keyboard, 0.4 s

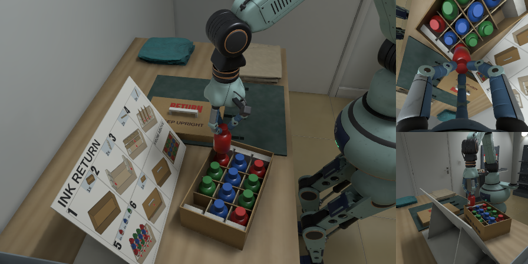R 58 531 577, 1 100 1, -100 0 7, 21, tips 0 -20 146, 17 9 146, -14 8 146. Base. Camera 732, -1 69 72, 100 1 0

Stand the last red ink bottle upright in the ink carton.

> a44 s97 e14 x15
